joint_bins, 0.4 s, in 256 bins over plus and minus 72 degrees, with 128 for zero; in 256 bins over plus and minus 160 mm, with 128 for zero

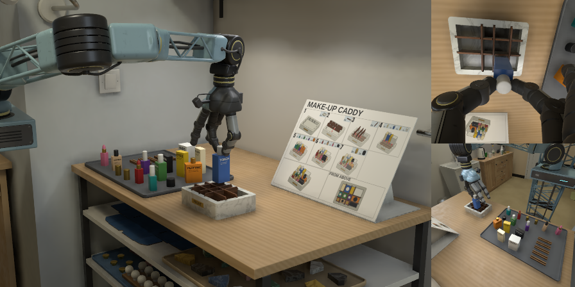R joints 77 77 87 101 -74 84 -73, 646 -304 168, -1 6 -100, -10 99 6, 18, tips 0 -21 176, 30 98 176, 0 20 177, -30 106 172. Torso joints 530. Camera -156 -1680 544, 48 85 -22, 87 -50 -1

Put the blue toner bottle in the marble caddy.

128 129 127 128 127 127 128 6 128 128 128 128 128 128 128 128 128 128 128 128 128
